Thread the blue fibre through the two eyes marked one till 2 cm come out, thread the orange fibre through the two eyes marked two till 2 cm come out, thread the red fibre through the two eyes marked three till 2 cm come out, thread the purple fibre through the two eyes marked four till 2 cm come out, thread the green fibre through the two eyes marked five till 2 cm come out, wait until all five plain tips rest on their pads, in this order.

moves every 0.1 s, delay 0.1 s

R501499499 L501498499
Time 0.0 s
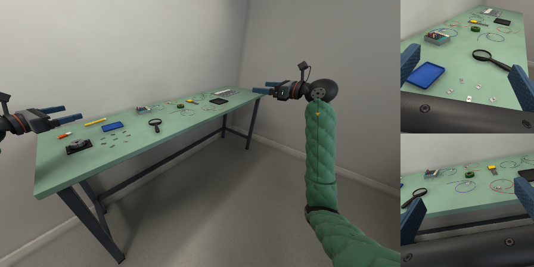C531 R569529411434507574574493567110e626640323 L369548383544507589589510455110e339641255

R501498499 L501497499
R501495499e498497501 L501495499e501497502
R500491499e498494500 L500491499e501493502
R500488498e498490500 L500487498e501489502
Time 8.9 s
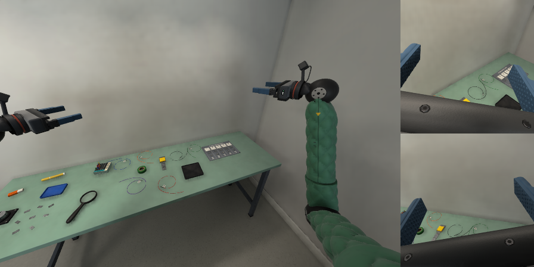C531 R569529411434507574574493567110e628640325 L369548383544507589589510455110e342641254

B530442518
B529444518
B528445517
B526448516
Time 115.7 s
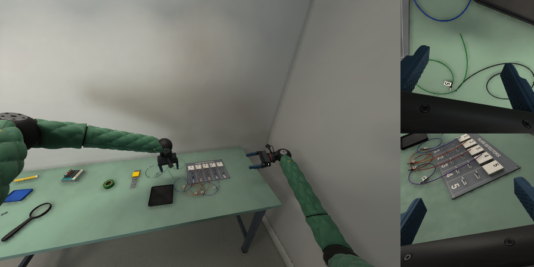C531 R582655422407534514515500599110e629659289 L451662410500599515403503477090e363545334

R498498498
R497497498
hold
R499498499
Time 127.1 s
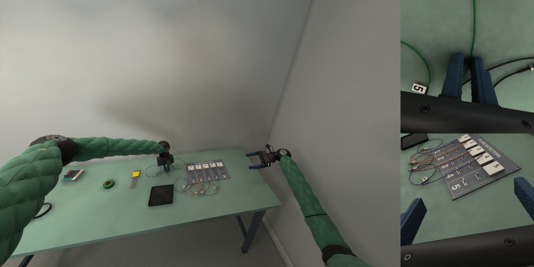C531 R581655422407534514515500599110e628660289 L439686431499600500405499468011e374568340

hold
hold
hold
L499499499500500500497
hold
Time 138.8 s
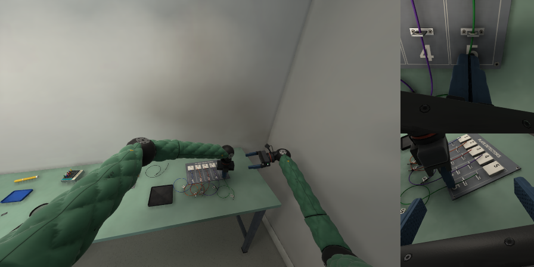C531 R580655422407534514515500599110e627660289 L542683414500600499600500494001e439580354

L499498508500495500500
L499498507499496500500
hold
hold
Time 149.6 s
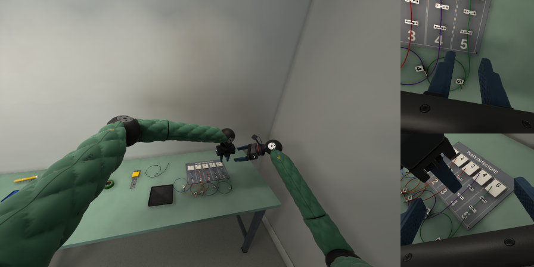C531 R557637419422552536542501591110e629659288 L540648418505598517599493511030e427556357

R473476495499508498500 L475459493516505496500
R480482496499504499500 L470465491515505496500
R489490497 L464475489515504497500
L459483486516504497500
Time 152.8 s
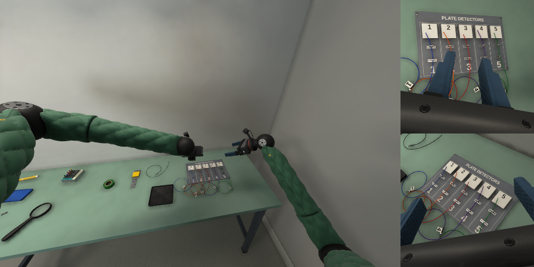C531 R546626418430556544554500584110e627659293 L496626405522575563598483487030e370539338

hold
hold
hold
hold
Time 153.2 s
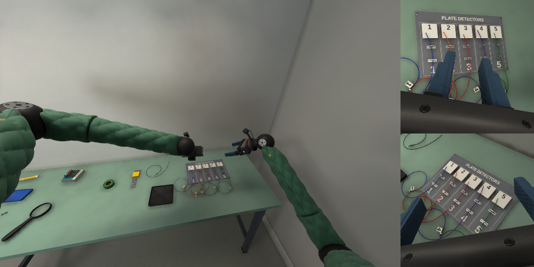C531 R546626418430556544554500584110e627659293 L496626405522575563598483487030e370539338

hold
hold
hold
hold
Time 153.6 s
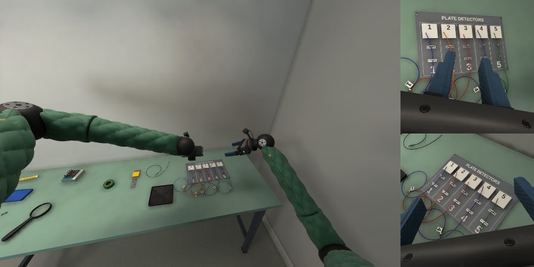C531 R546626418430556544554500584110e627659293 L496626405522575563598483487030e370539338

hold
hold
hold
hold
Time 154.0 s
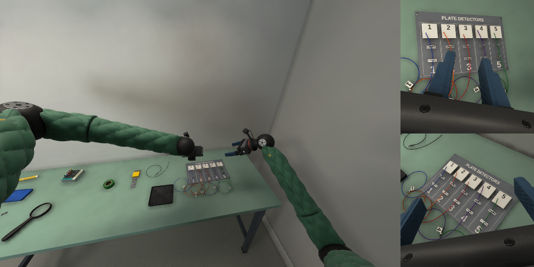C531 R546626418430556544554500584110e627659293 L496626405522575563598483487030e370539338

hold
hold
hold
hold
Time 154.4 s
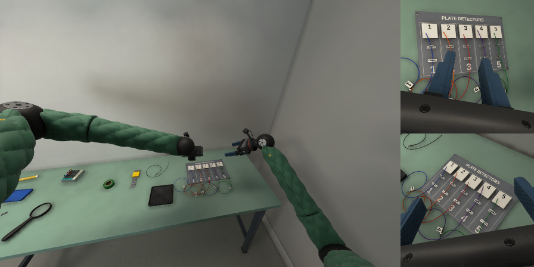C531 R546626418430556544554500584110e627659293 L496626405522575563598483487030e370539338

hold
hold
hold
hold
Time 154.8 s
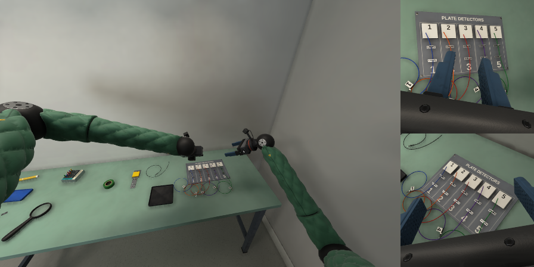C531 R546626418430556544554500584110e627659293 L496626405522575563598483487030e370539338

hold
hold
hold
hold
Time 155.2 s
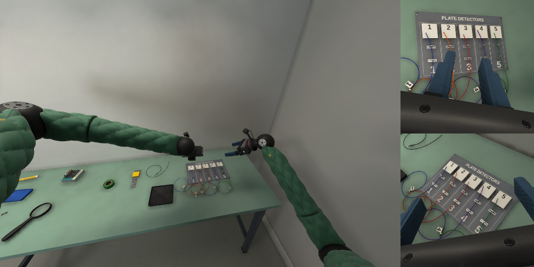C531 R546626418430556544554500584110e627659293 L496626405522575563598483487030e370539338

done
